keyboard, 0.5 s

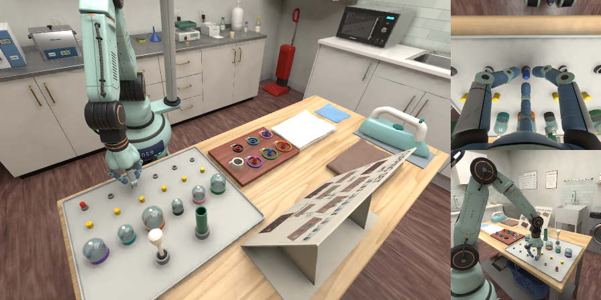R -292 549 476, 1 100 1, 99 -1 12, 27, tips 0 -21 146, 19 10 146, -19 11 147. Base. Camera 588, 2 65 76, 100 -4 0

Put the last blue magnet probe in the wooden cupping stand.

> f5 x6 thumb 0 5 0 index -4 -2 0 middle 4 -2 0
